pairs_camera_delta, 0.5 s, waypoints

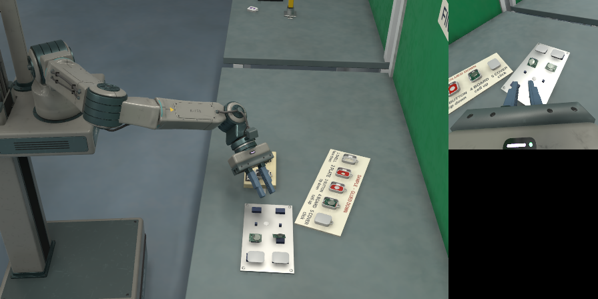R 112 111 1580, 42 89 -17, -85 32 -42, 20. Camera 1101, 0 -80 -60

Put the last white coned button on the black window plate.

position x=+0 y=+58 z=-30 rotation rx=-0.1 ry=+0.0 rz=-0.1
